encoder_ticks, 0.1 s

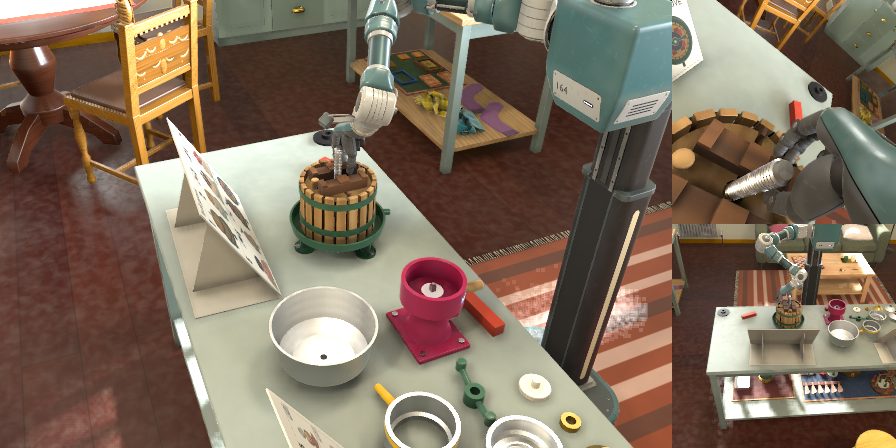R joints 92 54 -120 113 -119 96 -24, 477 -301 195, 2 0 -100, -2 -100 0, 34, tips 15 22 125, 23 71 126, 6 71 125, -10 41 63, -22 40 56. Torso joints 766. Base. Camera 1007 875 980, -32 -74 -60, -92 39 1
3099,2665,681,3334,692,3144,1778,34,15,22,125,23,71,126,6,71,125,-10,41,63,-22,40,56,766,0,0,2048

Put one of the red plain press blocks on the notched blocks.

3124,2677,692,3353,710,3169,1767,34,15,22,125,23,71,126,6,71,125,-10,41,64,-21,40,58,766,0,0,2048
